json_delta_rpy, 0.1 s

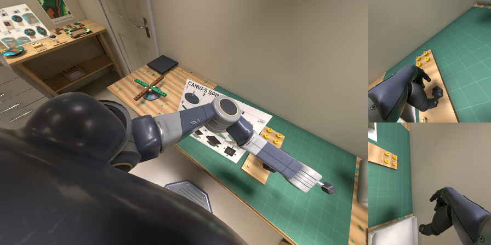R 584 -540 332, 27 -30 -92, 75 66 0, 47, tips 15 5 124, 14 89 125, 6 44 74, -10 40 66, -21 39 59. L 453 -228 73, 0 0 -100, -100 -3 0, 30, tips 15 -16 124, 15 -78 126, 6 -43 74, -10 -40 66, -22 -39 59. Base. Head 34 57. Camera 92 36 676, 44 30 -84, 56 -83 0

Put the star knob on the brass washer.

{"left": {"position": {"x": -1.1, "y": 0.1, "z": -7.5}}}
